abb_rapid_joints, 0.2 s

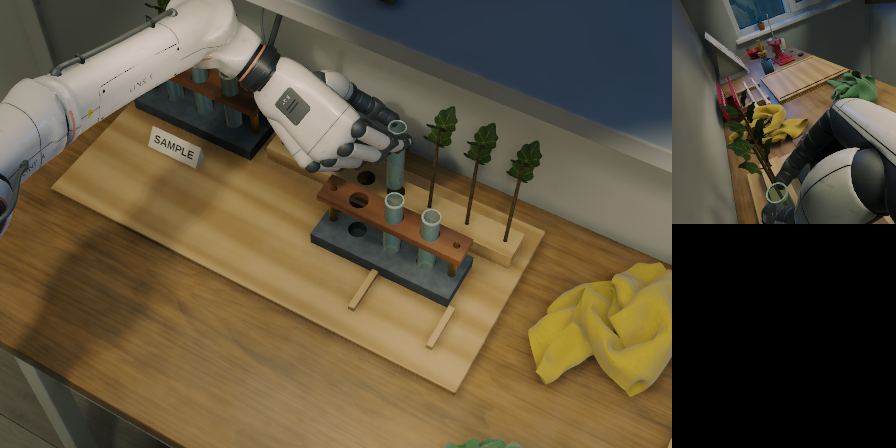R joints 18 38 69 -87 86 139, 705 -446 177, 47 -61 -64, -80 -60 -1, 8, tips 21 44 176, 22 85 178, 9 62 95, -14 58 84, -30 58 76. Torso joints 428. Camera -172 -603 1194, 56 15 -81, 26 -97 0
MoveAbsJ [17.7,37.8,69.3,-87.2,85.9,139.0], vmax, fine, tool0;
g_MoveTo 7.8;
Set_thumb [21.4,44.4,176.4];
Set_index [22.4,85.1,178.0];
Set_middle [9.1,62.0,95.3];
Set_ring [-13.9,57.8,84.5];
Set_little [-30.4,57.9,75.9];
Set_torso [427.7];

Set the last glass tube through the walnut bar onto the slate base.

MoveAbsJ [17.2,33.6,70.8,-87.0,87.8,136.4], vmax, fine, tool0;
g_MoveTo 0.0;
Set_thumb [22.2,54.8,173.6];
Set_index [24.0,75.5,175.2];
Set_middle [9.1,62.0,91.3];
Set_ring [-13.9,58.8,80.5];
Set_little [-30.4,58.9,72.9];
